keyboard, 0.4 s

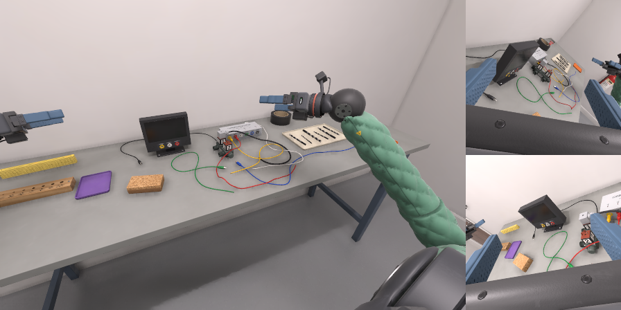R 123 219 624, -83 16 53, 54 45 71, 110. L -491 226 531, 72 7 69, 65 -41 -64, 110. Camera 1308, 0 55 83, 100 0 0

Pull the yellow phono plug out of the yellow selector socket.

R> a53 f2 w4 k2 q3 l3
